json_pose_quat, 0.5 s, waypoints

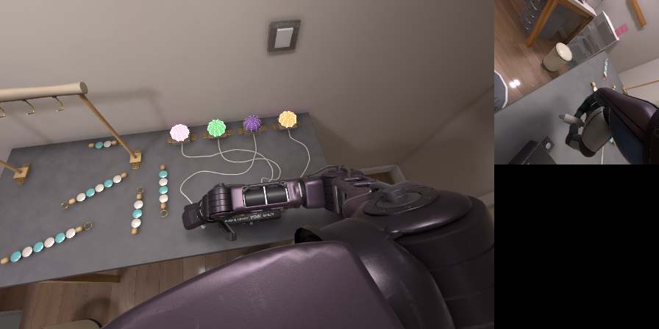R 320 29 863, 20 -14 -97, 14 98 -11, 3, tips 15 27 90, 16 47 91, 5 37 53, -8 36 48, -18 35 43. Base. Head -24 62. Camera 110 -28 1531, 43 -19 -88, -40 -91 0
{"arm": {"position": [0.320, 0.029, 0.863], "rotation": [0.107, 0.063, 0.990, -0.063], "gripper": 0.003, "thumb": [0.015, 0.027, 0.090], "index": [0.016, 0.047, 0.091], "middle": [0.005, 0.037, 0.053], "ring": [-0.008, 0.036, 0.048], "little": [-0.018, 0.035, 0.043]}, "base": [0.000, 0.000, 0.000], "head": [-0.417, 1.075]}

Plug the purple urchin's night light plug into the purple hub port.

{"arm": {"position": [0.323, -0.016, 0.881], "rotation": [0.316, 0.149, 0.933, -0.088], "gripper": 0.000, "thumb": [0.016, 0.034, 0.087], "index": [0.017, 0.041, 0.088], "middle": [0.005, 0.038, 0.053]}}
